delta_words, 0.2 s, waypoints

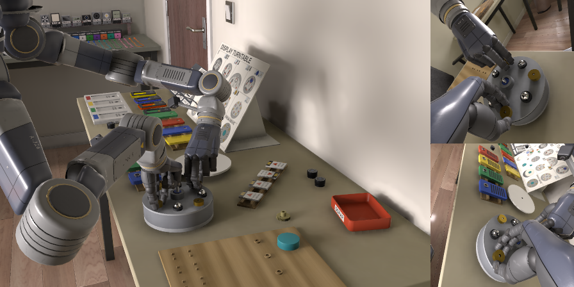R -141 531 1014, 0 100 0, 19 0 98, 15, tips 15 32 124, 24 63 125, 6 61 124, -10 41 57, -21 40 52. L -55 532 1117, 0 100 0, 29 0 96, 15, tips 15 -32 123, 24 -63 125, 6 -60 124, -10 -41 58, -21 -41 52. Base. Camera 596, -1 36 93, 100 2 0

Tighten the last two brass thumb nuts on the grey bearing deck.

R down 1 tipnear 1 cw 24 close 15t503514496i498490497m500494497r500500500l500500499 L left 1 cw 25 close 14t502490497i499508497m500504499r499499498l500500499 B500500500
